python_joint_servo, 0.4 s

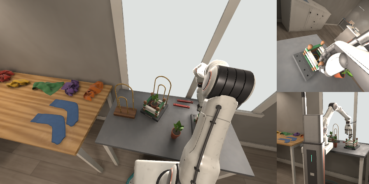R joints 21 33 88 -57 109 114, 496 -272 146, -1 -1 -100, -96 -28 1, 16, tips 20 49 176, 34 84 177, 9 88 178, -14 58 81, -31 58 73. Torso joints 502. Base. Camera 23 159 792, 71 3 -70, 4 -100 0
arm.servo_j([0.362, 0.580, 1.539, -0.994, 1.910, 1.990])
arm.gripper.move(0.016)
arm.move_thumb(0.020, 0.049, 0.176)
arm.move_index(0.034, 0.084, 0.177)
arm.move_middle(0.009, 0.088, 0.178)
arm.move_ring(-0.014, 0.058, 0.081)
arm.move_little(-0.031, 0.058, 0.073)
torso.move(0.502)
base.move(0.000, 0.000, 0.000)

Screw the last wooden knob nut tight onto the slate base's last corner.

arm.servo_j([0.508, 0.712, 1.318, -0.813, 2.197, 2.315])
arm.gripper.move(0.001)
arm.move_thumb(0.024, 0.069, 0.170)
arm.move_index(0.032, 0.077, 0.175)
arm.move_middle(0.008, 0.077, 0.174)
arm.move_ring(-0.014, 0.060, 0.079)
arm.move_little(-0.030, 0.059, 0.073)
